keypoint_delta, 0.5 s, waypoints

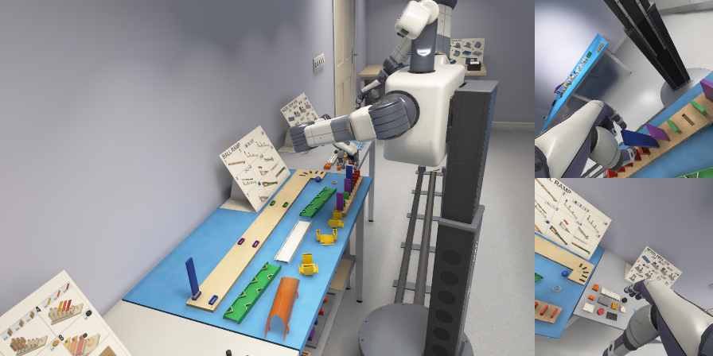R 441 509 1810, 0 100 0, -81 0 58, 96, tips 15 -12 123, 21 106 124, 4 106 125, -13 107 122, -28 104 102. L 297 695 1554, 7 98 16, -91 0 41, 20, tips 15 -22 124, 16 -72 125, 6 -44 74, -10 -40 66, -21 -39 59. Base. Camera 842, -4 42 91, 100 9 0

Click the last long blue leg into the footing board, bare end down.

R500500500 L499501499510500496493499504t500494500i499508500m500500500r500500500l500500500 B500500500
